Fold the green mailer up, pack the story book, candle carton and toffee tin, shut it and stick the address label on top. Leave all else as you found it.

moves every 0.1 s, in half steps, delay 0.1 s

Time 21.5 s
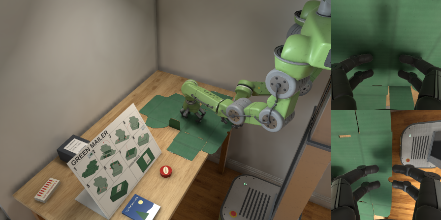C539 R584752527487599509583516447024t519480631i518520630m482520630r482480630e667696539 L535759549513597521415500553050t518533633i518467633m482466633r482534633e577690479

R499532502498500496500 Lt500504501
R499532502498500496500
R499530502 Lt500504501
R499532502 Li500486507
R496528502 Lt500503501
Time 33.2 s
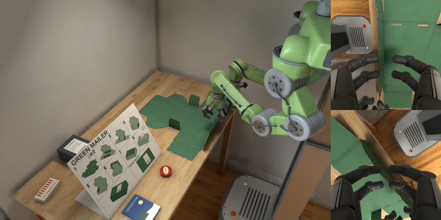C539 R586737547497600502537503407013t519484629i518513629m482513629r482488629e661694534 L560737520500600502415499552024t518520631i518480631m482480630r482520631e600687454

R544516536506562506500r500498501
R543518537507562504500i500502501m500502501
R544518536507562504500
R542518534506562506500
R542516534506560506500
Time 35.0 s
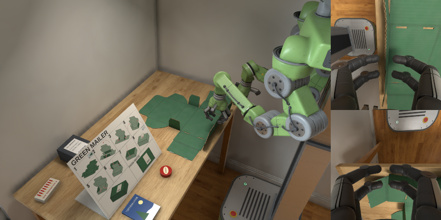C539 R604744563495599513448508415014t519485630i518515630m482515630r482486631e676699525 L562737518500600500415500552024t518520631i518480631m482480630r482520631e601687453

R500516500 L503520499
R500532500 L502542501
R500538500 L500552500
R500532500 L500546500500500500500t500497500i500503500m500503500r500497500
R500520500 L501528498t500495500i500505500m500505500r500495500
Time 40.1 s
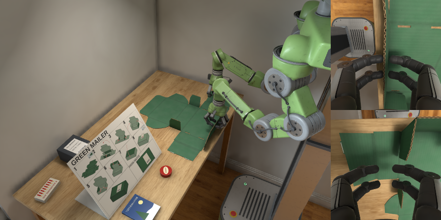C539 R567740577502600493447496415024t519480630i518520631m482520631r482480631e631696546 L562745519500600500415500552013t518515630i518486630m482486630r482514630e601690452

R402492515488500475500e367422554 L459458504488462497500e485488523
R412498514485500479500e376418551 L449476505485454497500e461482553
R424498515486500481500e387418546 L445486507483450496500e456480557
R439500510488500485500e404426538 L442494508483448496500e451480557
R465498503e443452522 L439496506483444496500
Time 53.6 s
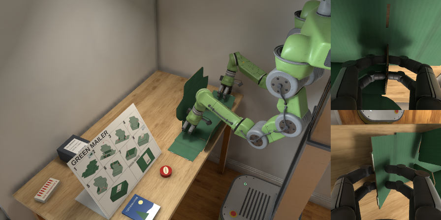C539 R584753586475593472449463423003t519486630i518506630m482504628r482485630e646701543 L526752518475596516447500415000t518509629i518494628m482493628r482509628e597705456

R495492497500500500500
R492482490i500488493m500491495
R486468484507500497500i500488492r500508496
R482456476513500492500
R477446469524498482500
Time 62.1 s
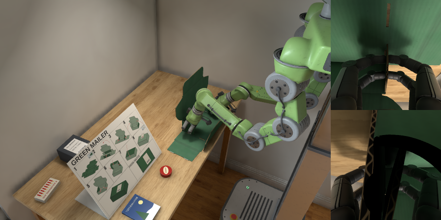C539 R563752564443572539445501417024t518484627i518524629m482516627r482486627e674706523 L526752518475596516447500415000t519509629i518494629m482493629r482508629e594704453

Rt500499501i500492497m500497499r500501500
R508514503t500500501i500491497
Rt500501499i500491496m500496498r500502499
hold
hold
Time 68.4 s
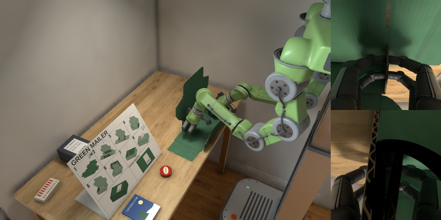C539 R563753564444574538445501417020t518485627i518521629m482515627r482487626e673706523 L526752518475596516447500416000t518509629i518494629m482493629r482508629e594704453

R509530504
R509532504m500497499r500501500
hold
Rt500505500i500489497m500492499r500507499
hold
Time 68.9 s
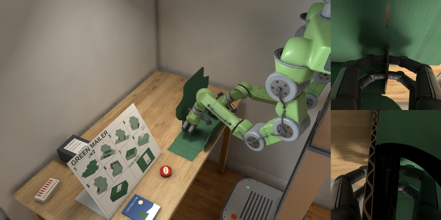C539 R563754564445575536445499417018t518485627i518519628m482515626r482487626e672706523 L526752518475596516446500416000t518509629i518494629m482493629r482508629e594704453

hold
Rt500503499i500491496m500493498
R507526504503498507500
Rt500505498i500489494m500491496r500508496
Rt500509495i500483490m500485492r500515492
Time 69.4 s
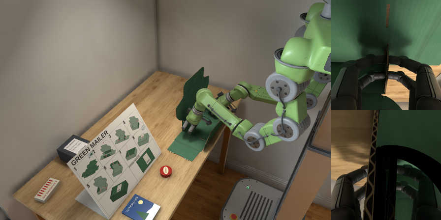C539 R563754564445576536444499417013t518488628i518516629m482513627r482487627e672707523 L526752518475596516446500416000t518509629i518494629m482493629r482508629e594704453

R506524506t500510495i500482489m500484491
Rr500515491
Rt500509495
R505522503
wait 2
R505524503t500506497i500488493m500488494r500511495
R505528503t500504498i500491494m500491496r500508496
R505536503t500503499i500493496m500493497r500506498
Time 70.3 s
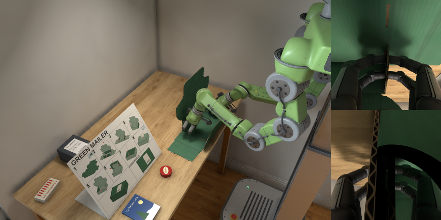C539 R564754564446576536444500417009t518489627i518514629m482512627r482489627e672707523 L526752518475596516447500415000t518509629i518494629m482493629r482508629e594704453

R505544503t500502499i500494496m500494497r500505498
R507550504t500501500i500496497m500496498r500504499
R507554504m500496499r500503499
Rt500501500i500497498m500497499
Ri500498499m500498500
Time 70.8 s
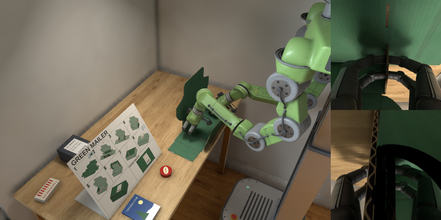C539 R563754564445576535445499416010t518488628i518514628m482512627r482487627e672707523 L526752517475596516447500415000t518509629i518494629m482493629r482508629e594704453

R508550505t500501500r500503500
R508546505m500499500
R508544505
R508540505i500499499
Rt500501500
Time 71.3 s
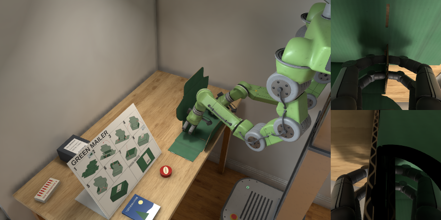C539 R563754564445576535446499416010t518487628i518514628m482511627r482487628e671707523 L527752517475596515447500415000t518509629i518494629m482493629r482508629e594704453

hold
hold
R507528500513500506500t500504498i500493496m500493497r500508496 Lt501491495m500521480r500478482
R508518495518502502500t500509495i500486491m500486492r500515491
R508510495517502504500t500510494i500485491m500486491r500516490
R506502499
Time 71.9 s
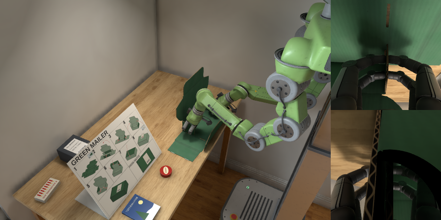C539 R564754563448577537445503416006t518489628i518511627m482509627r482487628e671707524 L526752517475596515447500415000t519508629i518494629m482493629r482508629e594704453

R503500499
R503500499
hold
hold
hold
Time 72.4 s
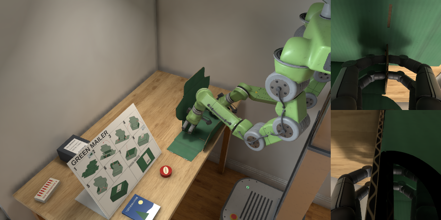C539 R565754563448576539444505417005t518490628i518511627m482509627r482488628e672706524 L526752518475596515447500415000t519509630i518494629m482493628r482508629e594704453

R500514500506498509500t500505496i500491494m500491494r500513492
R500526500503498509500t500504497i500494496m500494495r500510494
R502536501t500503498i500496498m500496497r500508496 L498506499
R502542501t500502499i500497499m500497498r500507497
R504548501t500501499i500499499m500498498r500506497
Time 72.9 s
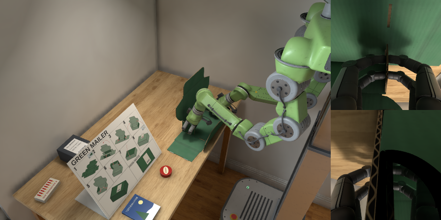C539 R564754563448576538445503417005t518489628i518510626m482509627r482487628e672706524 L526752517475596515447500415000t519508629i518494629m482493628r482508629e594704453

R503552502m500499499r500505497
Rr500505498
Rt500501500i500501500m500501500
R507548504
R507544504r500506498
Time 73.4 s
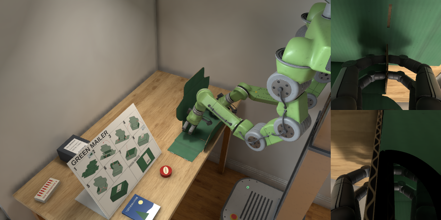C539 R564754563447577537447503416008t518487628i518511626m482509626r482485628e671707524 L527752517475596515447500415000t519508630i518494629m482494628r482508629e593704453

R507540504
R507538504
hold
Rt500505499i500496500m500496500r500509498
R504536505
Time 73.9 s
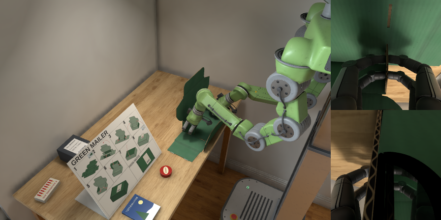C539 R564755562448577536446503416008t518487628i518512627m482510626r482486628e671707524 L527752517475596515447500415000t519508630i518494629m482493628r482508629e594704453

Ri500497500m500497500r500508498
L495502504
L495496504
L495488504t500494496i500513492m500516486r500482487
Lt500498499i500505498m500506496r500493496
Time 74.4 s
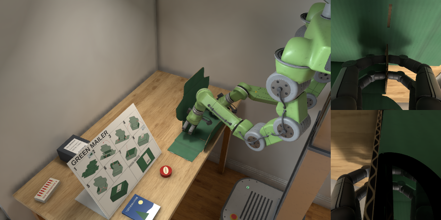C539 R564755563448577537445503416006t518488628i518510627m482508627r482487628e672707524 L527752517475596515447500415000t519508630i518494629m482493628r482508629e593704453

Lt500501500i500500501m500499500r500500501
L496496502t500501500i500499500r500501500
Lt500502500i500498500m500497500r500501499
Lt500502500i500498500m500497500r500502499
Lt500506500i500492499m500494500r500505499
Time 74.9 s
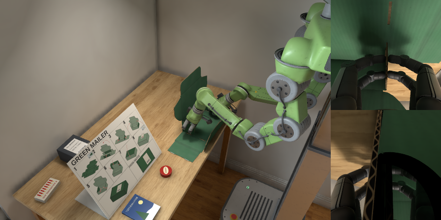C539 R564755563448577537446503416005t518488628i518510627m482509627r482487628e672707524 L526750517475596515447500415003t519511630i518492630m482492628r482510630e593704453

Lt500507500i500490500m500492501r500509500
Lm500493502r500507501
Lr500503501
Lt500501501m500497501
hold
L500498500
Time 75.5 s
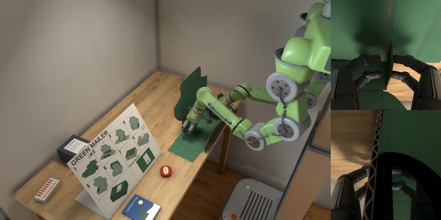C539 R564755563448577537446503416005t518488628i518510627m482509627r482487628e672707524 L526750517475595515447500415020t519518630i518482630m482483630r482518630e593704453

L511472490500502500500
L524444478498504499500t499497499i500502500m500503500r500498500
L539434458497506498500i500502499m500503499r500497499
L547442442493506496500t500494497i500508496m500508496r500492496
L552466424490502493500t501500500i500501500m500501500r500499500
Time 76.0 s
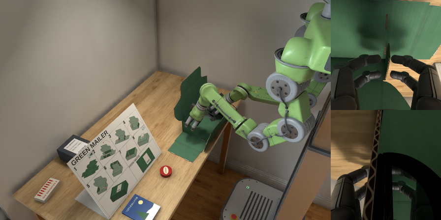C539 R564755563448577537446503416005t518489628i518510627m482509627r482487628e672707524 L531741513475596516445499417017t518516630i518483630m482484630r482516630e597702449

L554490413487500491500t500497499i500505498m500505498r500495498
L553504408485500490500t500501502i500498503m500498503r500502503
L553508408485500490500m500498502r500502502
L550516408484498492500
L547526413485498493500
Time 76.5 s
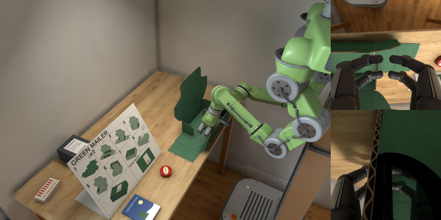C539 R564755563448577537446503416005t518489628i518510627m482509627r482487628e672707524 L546736491481598507444495418012t519514630i518486630m482487630r482513630e610698436

L532552432490500493500
L515574455
L495568482
L483544501
L465518513497498498500
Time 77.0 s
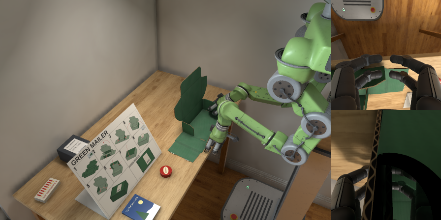C539 R564755562448577537446503416005t518489628i518510627m482509627r482487628e671707524 L553749475485599500444492418014t519515631i518485631m482485631r482515631e622698429

L456504517496498495500
L449498519500500486500
L451500523508500477500
L452500538516500475500
L455502554522500476500
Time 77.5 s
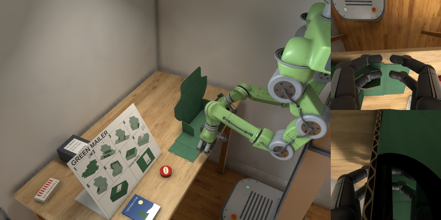C539 R564755562448577537446503416005t518489628i518510627m482509627r482487628e671707524 L543751479494600501443498418014t519515631i518485631m482485631r482515631e611701439

L465504575526500479500
L479506584526500479500
L496506572519502481500
L513508549509502487500
L521504537493502496500i500499500
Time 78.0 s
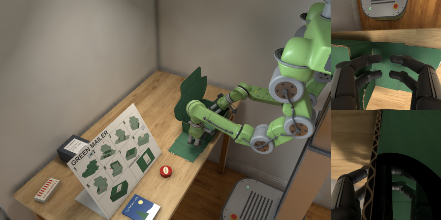C539 R564755562448577537446503416005t518489628i518510627m482509627r482487628e672707524 L537752496513597521445525420013t519515631i518486631m482485631r482515631e596702448

L523500534481502504500
L525498528476500508500
L527500520478500507500
L525500514483500504500
L516500508489500502500i500498500
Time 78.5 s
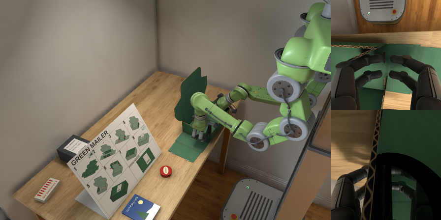C539 R564755562448577537446503416005t518489628i518510627m482509627r482488628e672707524 L544752503512599508444513418013t519515631i518486631m482485631r482515631e594701450

L507500504494500501500
L501500503497500501500
hold
hold
hold
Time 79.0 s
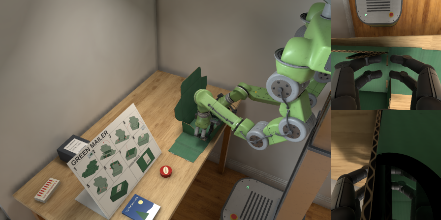C539 R564755562448577537446503416005t518489628i518510627m482509627r482488628e672707524 L546751504511599502444508418015t519515631i518484630m482485631r482515631e594701451

L496502499
L485504497508500498500
L472504491516500494500
L463504483524500492500i500501500
L463504476527498491500
L467504469520498499500
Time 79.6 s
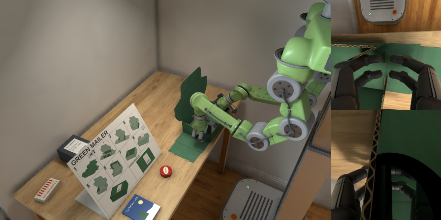C539 R564755562448577537446503416005t518489628i518510627m482509627r482488628e672707524 L542752502514598512444518419015t519515631i518484631m482485631r482515631e594702450

L474498466508498505500t500503500i500498501m500497500r500503500
L473482461t500505500i500495500m500495500r500505500
L467466455497500505500
L451456458492500505500r500503500
L436456466488500507500i500499500
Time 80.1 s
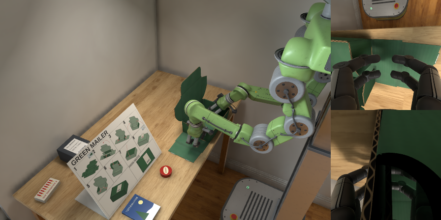C539 R564755562448577537446503416005t518489628i518510627m482509627r482488628e672707524 L535748493512597521445525420022t519519631i518481631m482481631r482519631e595701448

L427482465488500507500
L429514459491500506500
L442532457
L455532466
L474522481
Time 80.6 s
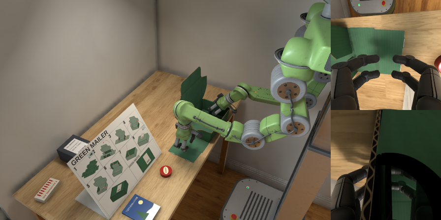C539 R564755562448577537446503416005t518489628i518510627m482509627r482488628e672707524 L518746482508599515444516419024t519520631i518480631m482480631r482520631e585698450

hold
hold
hold
hold
L496502502
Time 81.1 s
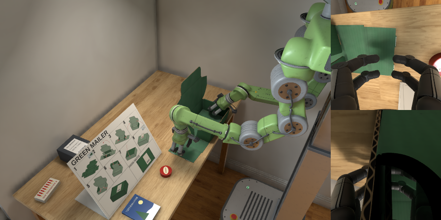C539 R564755562448577537446503416005t518489628i518510627m482509627r482488628e672707524 L515748479507599514444516419024t519520631i518480631m482480631r482520631e583699450

L495504504
L495504504
hold
hold
L500522500496498502500
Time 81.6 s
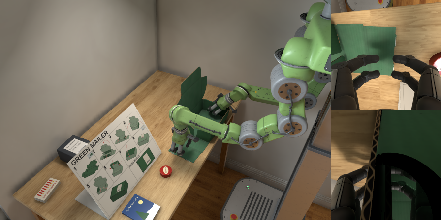C539 R564755562448577537446503416005t518489628i518510627m482509627r482488628e672707524 L515749479507599514444516419024t519520631i518480631m482480631r482520631e583699450

L502540497
L503544495496498502500
L502538497496498502500
L501534498
L501530503
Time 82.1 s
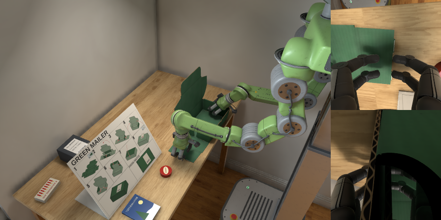C539 R564755562448577537446503416005t518489628i518510627m482509627r482488628e672707524 L516757478505599511445512417024t519520631i518480631m482480631r482520631e585702449

L503520509
L508510517
L509502520
L510504518
hold
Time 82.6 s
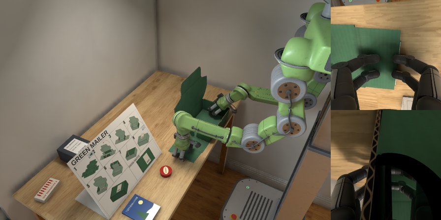C539 R564755562448577537446503416005t518489628i518510627m482509627r482488628e672707524 L517760481505599511445512417024t519520630i518480631m482480631r482520631e587703450

L501502506
L501496503502500497500
L499488502505500496500
L497482501508500495500
L498478503509500494500
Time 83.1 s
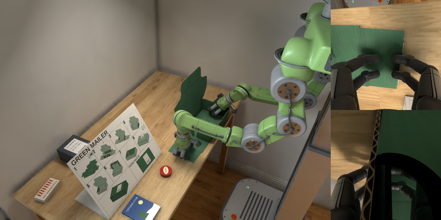C539 R564755562448577537446503416005t518489628i518510627m482509627r482488628e672707524 L518758481507599513445515418024t519520631i518480631m482480631r482520631e587703450

L499476504510500492500
L500474507510500492500
L505474510508500495500
L507472514
L510474518
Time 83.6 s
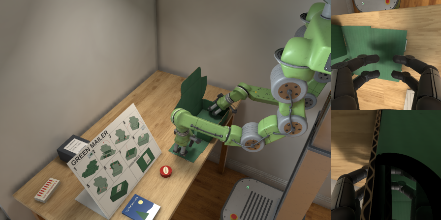C539 R564755562448577537446503416005t518489628i518510627m482509627r482488628e672707524 L519752483511597521446524419024t519520631i518480631m482480631r482520631e585701449

L512476522
L512480525
L512482525
L512486525
L509488515t500502500i500498500m500497500r500502500
